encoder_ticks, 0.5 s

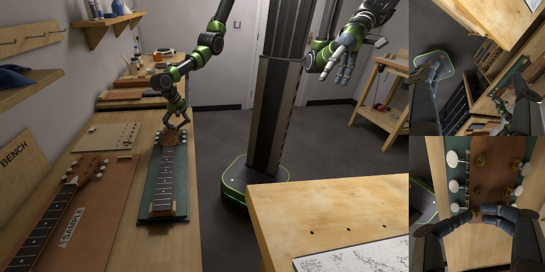R joints 4 30 49 18 -105 36, 603 -236 53, 12 -9 -99, 76 -63 15, 12, tips 0 -15 129, 12 13 130, -12 15 131. L joints 32 -4 141 40 -92 148, 441 323 348, 27 -9 -96, 91 -31 29, 126, tips 0 75 145, 12 -74 147, -12 -74 147. Torso joints 831. Base. Camera 1182 360 557, -67 -49 -56, -58 81 -2
2095,2389,2606,2258,859,2459,12,0,-15,129,12,13,130,-12,15,131,2411,2007,3651,2508,997,3737,126,0,75,145,12,-74,147,-12,-74,147,831,0,0,2048

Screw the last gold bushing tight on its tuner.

2037,2374,2632,1845,837,1645,12,0,-15,130,12,14,130,-12,14,131,2412,2007,3652,2508,997,3737,126,0,75,145,12,-74,147,-12,-74,147,831,0,0,2048
